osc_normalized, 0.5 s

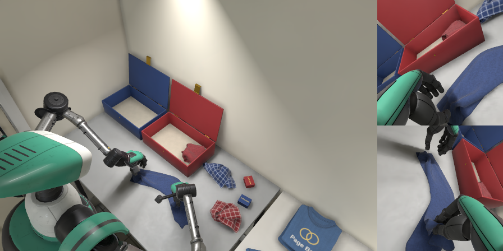R 427 -154 57, -7 -11 -99, 49 86 -13, 0, tips 15 40 126, 23 52 126, 4 52 126, -13 47 122, -28 49 109. L 424 97 65, 0 0 -100, -99 -15 0, 36, tips 15 -21 124, 21 -72 125, 4 -72 125, -12 -72 121, -27 -75 109. Base. Camera 0 -621 1205, 50 47 -73, 67 -74 -1

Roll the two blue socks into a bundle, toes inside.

[0.020, 0.054, 0.032, -0.122, 0.058, 0.011, 0.99, 0.000, 0.000, 0.000, 0.000, 0.000, 0.000, 0.000, 0.000, 0.000, 0.000, 0.000, 0.000, 0.000, 0.000, 0.000, 0.012, 0.087, 0.142, 0.000, -0.001, -0.013, 0.25, 0.000, 0.000, 0.000, 0.000, 0.000, 0.000, 0.000, 0.000, 0.000, 0.000, 0.000, 0.000, 0.000, 0.000, 0.000, 0.000, 0.000, 0.000]
